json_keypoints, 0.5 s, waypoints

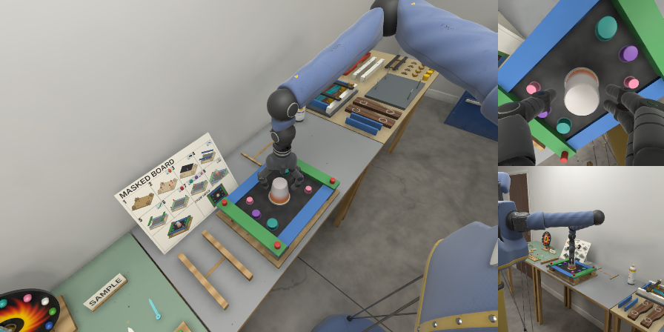R 627 -258 1028, 1 0 -100, -81 -59 -1, 85, tips 0 -55 177, 15 53 178, -15 53 178. Base. Camera 375 257 1773, 41 -53 -74, -83 -55 -7
{"arm": {"points": [625.8, -258.5, 1147.6, 669.7, -226.8, 1028.2, 584.7, -289.3, 1027.0], "thumb": [0.0, -54.9, 176.5], "index": [15.2, 53.0, 178.1], "middle": [-15.2, 53.1, 178.1]}, "base": [0.0, 0.0, 0.000]}

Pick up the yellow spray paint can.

{"arm": {"points": [626.2, -258.1, 1174.1, 670.4, -226.2, 1054.7, 584.7, -289.2, 1053.5], "thumb": [0.0, -55.3, 176.5], "index": [15.2, 53.5, 178.1], "middle": [-15.2, 53.8, 178.1]}, "base": [0.1, 0.0, 0.000]}
